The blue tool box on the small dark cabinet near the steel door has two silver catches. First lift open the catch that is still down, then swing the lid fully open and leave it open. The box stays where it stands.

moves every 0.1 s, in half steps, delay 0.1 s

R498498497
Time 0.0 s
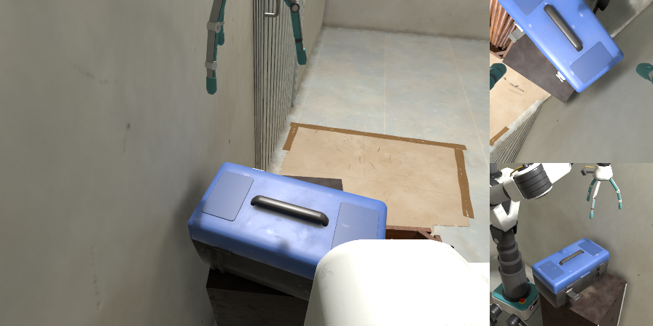C546 R499562372500600500400500502175t500404700i583548700m417548700e586504344

Rt500512505i495498503m505497503
Rt500556515i474488510m524486510
Rt500601510i443472514m554468515
Rt500630485i433467511m564462511
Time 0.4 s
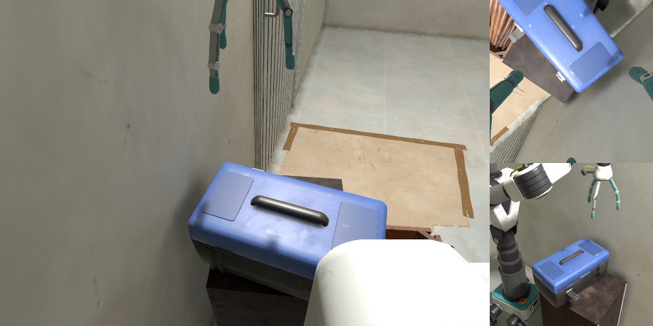C546 R499562372500600500400500502103t500462715i557536710m441534710e586504344

Rt500613462i441471503m557466503
Rt500565467m532481498
Rt500523484i490495499m510494499
Ri502501500m498501500
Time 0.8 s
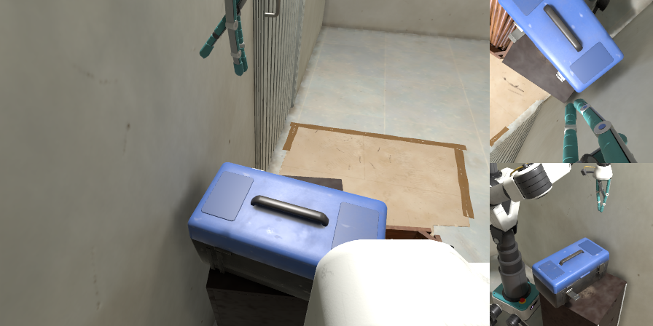C546 R499562372500600500400500502046t500573678i502509714m494501714e586504344

Rt500481512i501498490m501501489
Rt500454521i499494464m499502464
Rt500441518i509498446m494506441
Rt500449509i512501446m492509450
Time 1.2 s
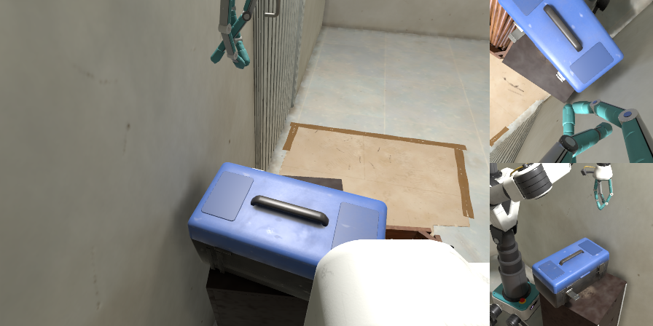C546 R499562372500600500400500502015t500531697i503505681m496499676e586504344

Ri510503467m492508474
Rt500486502i501503485m497504492
Rt500496500i502502496m497502494
Rm498501495
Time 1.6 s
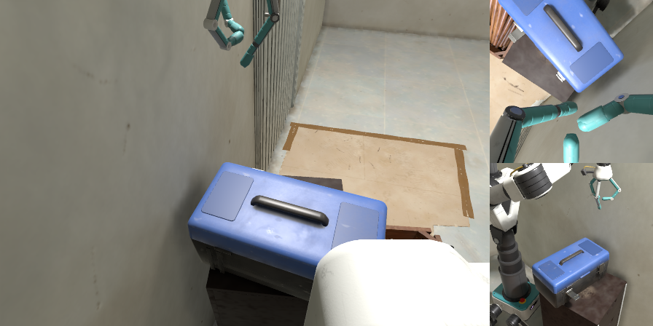C546 R499562372500600500400500502009t500502699i512507647m487507649e586504344

R498514501500492500500
R500538504500480500500
R503562510500466500500
R504578514500458500500
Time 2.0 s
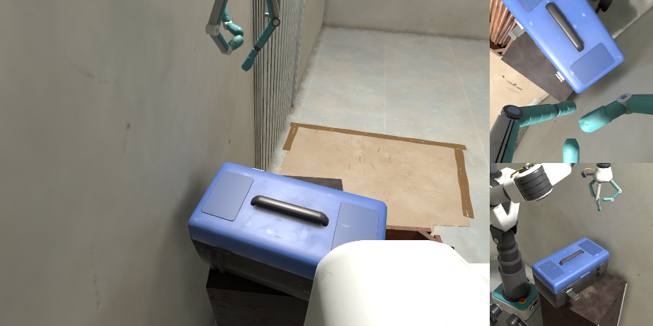C546 R500567373500600500400500493009t500500700i514508646m486508646e587507346

R504584514502454499500e511556522
R503588512502452499500e509556520
R504588511502452499500e511554519
R505588513500452500500e510558517
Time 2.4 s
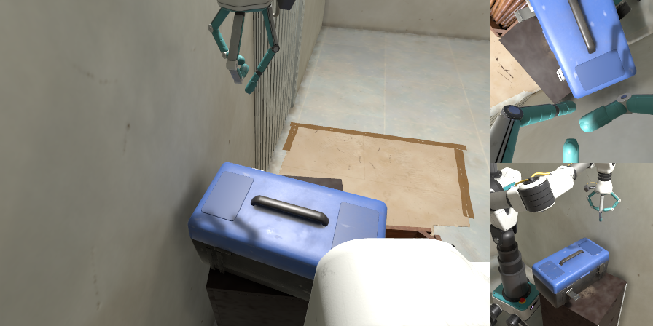C546 R501581375500600500406500467009t500500700i514508646m486508646e588516349

R505588513500452500500e509556515
R505586513500452500500
R504586514500452500500
R505586513500452500500
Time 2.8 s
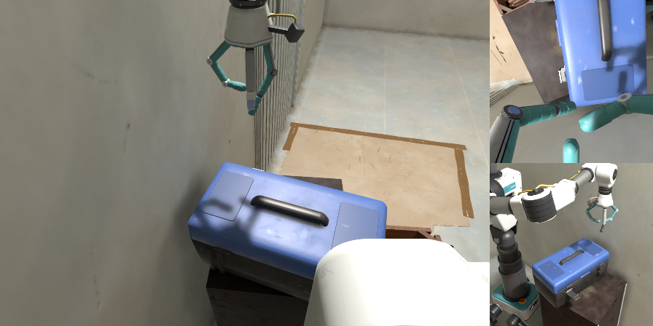C546 R502595378500600500418500443009t500500700i514508646m486508646e590525352

R504588514500452500500
R505588513503452501500
R505588513503452501500e504552507
R505586513503452501500e503550505
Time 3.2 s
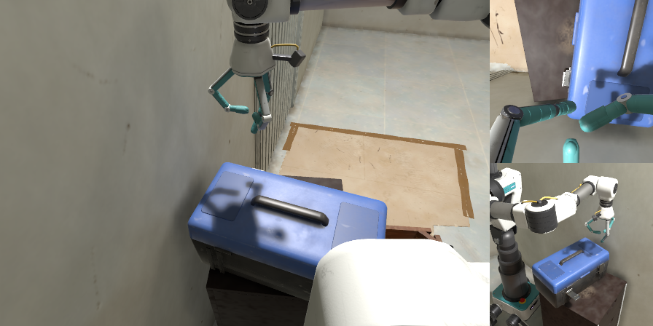C546 R503610380500600500436500423009t500500700i514508646m486508646e591534353

R505584513500454500500e502548503
R503580512500456500500e499548503
R503568510500464500500
R501550506500472500500
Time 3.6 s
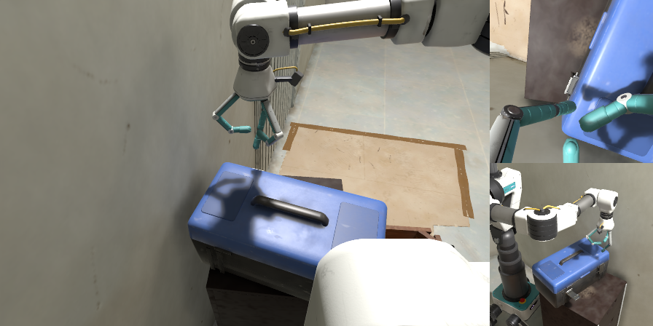C546 R504624383500600500457500410009t500500700i514508646m486508646e591541354

R500528504
R498512501502492499500
hold
hold
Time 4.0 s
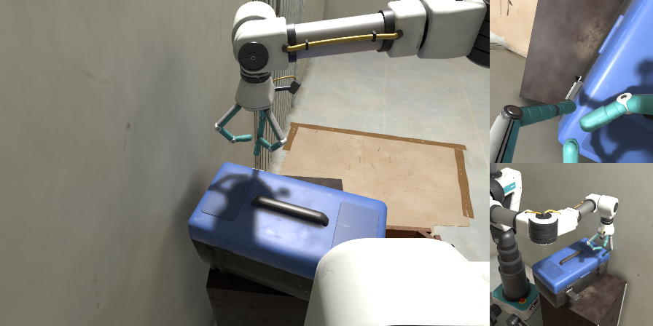C546 R504627384500600500464500407009t500500700i514508646m486508646e590544354

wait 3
R498496497
R497496495
hold
hold
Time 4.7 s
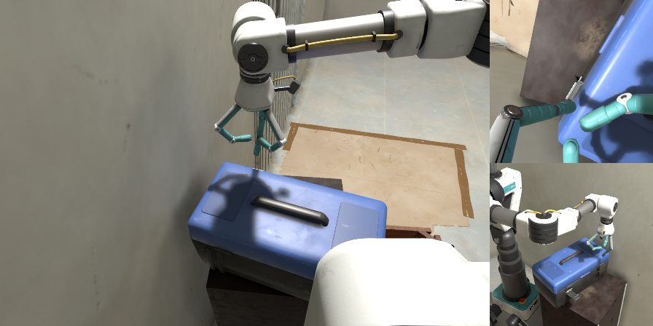C546 R504627383500600500464500407009t500500700i514508646m486508646e590544354

hold
R500514493
R504530486498498501500
R504548484
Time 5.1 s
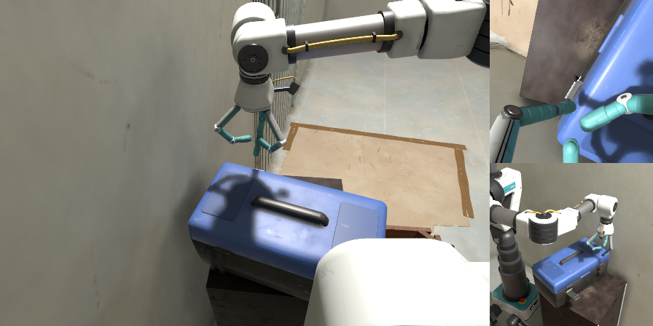C546 R504629382500600500464500407009t500500700i514508646m486508646e591545354

R502552487
R499554491
R497548495
R498544497e497522499
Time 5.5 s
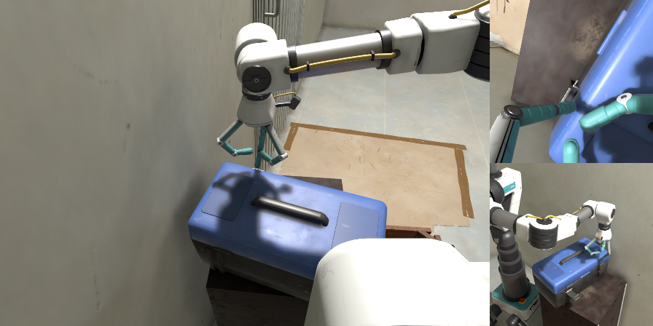C546 R504638381500600499465499406009t500500700i514508646m486508646e591550354

R499536498
R499526498
R497518499
R501510506
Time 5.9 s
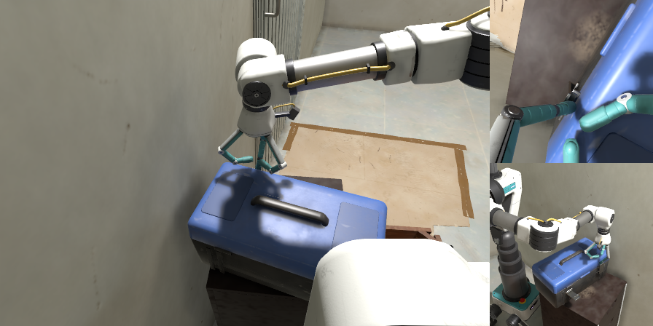C546 R504643381500600499465499406010t500501699i514508646m486508646e591552354

R505506513
R508504521t500497501
R510506529t500495502
R514510536
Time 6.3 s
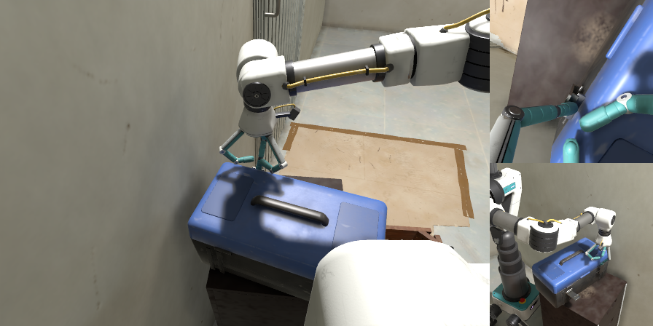C546 R505644384500600499465499406010t500502699i514508646m486508646e591553354

R516518539t500496502
R516526539
R514532538498500501500
R510538533497500502500
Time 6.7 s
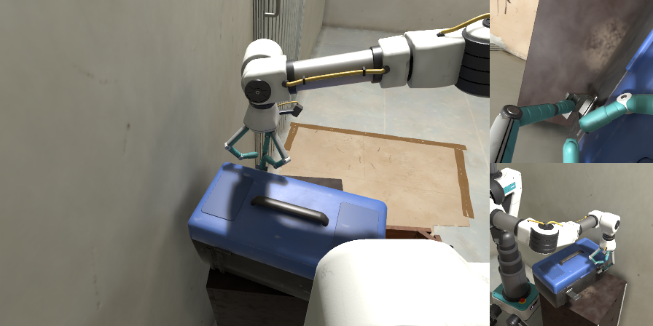C546 R508648390500600499465499406010t500498701i514508646m486508646e590555353

R509540527495500503500t500501499
R507538519495500503500
R507530512495500503500t500501499
R522514501491500512500e530512496
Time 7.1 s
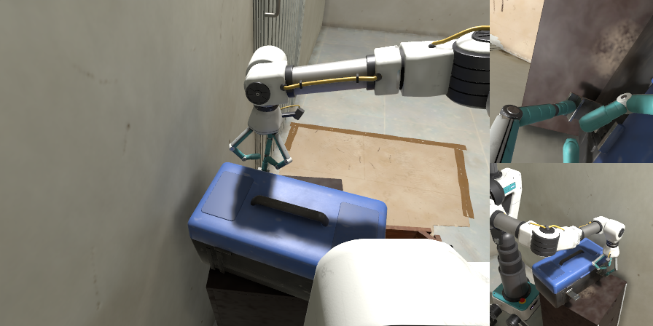C546 R510655394498600495465494406009t500500699i514508646m486508646e589560353

R539494491487500522500
R563482477481500530500
R574480461474498534500
R580484450469496537500
